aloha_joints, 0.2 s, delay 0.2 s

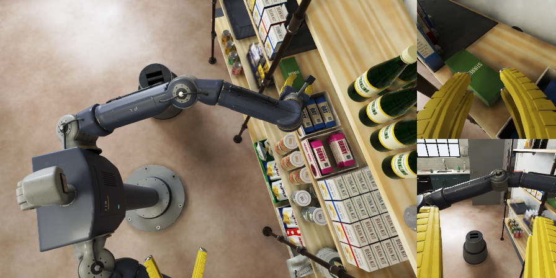R joints 64 37 16 128 -88 102 -11, 337 -231 285, 11 99 -7, 99 -11 -10, 110. L joints 110 3 -119 43 -145 97 59, 900 221 97, 57 64 -52, 75 -67 0, 38. Camera 454 -116 992, 6 22 -97, 97 -24 0
[1.913, 0.060, -2.078, 0.745, -2.526, 1.700, 1.021, 0.34, 1.121, 0.643, 0.286, 2.233, -1.538, 1.775, -0.192, 1.00]

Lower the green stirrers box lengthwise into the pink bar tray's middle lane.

[1.838, 0.061, -2.058, 0.617, -2.525, 1.593, 1.000, 0.33, 1.120, 0.643, 0.286, 2.233, -1.538, 1.775, -0.192, 1.00]
